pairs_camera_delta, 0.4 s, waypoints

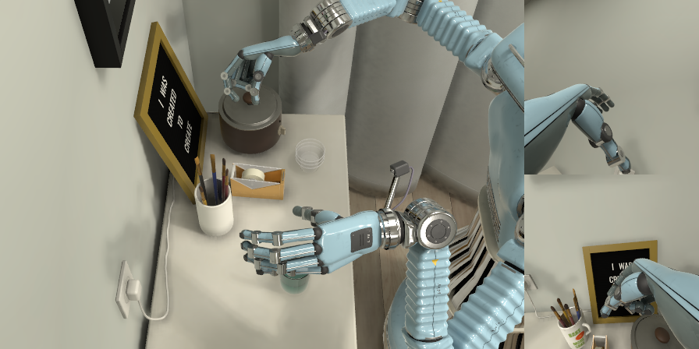R -36 -168 1408, -11 97 20, -98 -14 15, 8, tips 17 65 128, 16 109 127, 7 70 82, -9 63 72, -21 61 63. L 22 81 1034, -78 -16 60, 62 -29 73, 108, tips 16 -23 126, 25 -155 127, 7 -155 127, -11 -156 122, -28 -156 103. Camera 1324, -1 -58 -82

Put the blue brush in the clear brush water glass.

R: position x=-56 y=+35 z=-27 rotation rx=+11.7 ry=-7.9 rz=-9.5 grip=-6 thumb thumb_x=-1 thumb_y=+4 thumb_z=+0 index index_x=+0 index_y=-1 index_z=+0 middle middle_x=+0 middle_y=-1 middle_z=+0 ring ring_x=+0 ring_y=+0 ring_z=-1 little little_x=+1 little_y=+0 little_z=+0 | L: position x=+0 y=+0 z=+0 rotation rx=+0.0 ry=+0.0 rz=+0.1
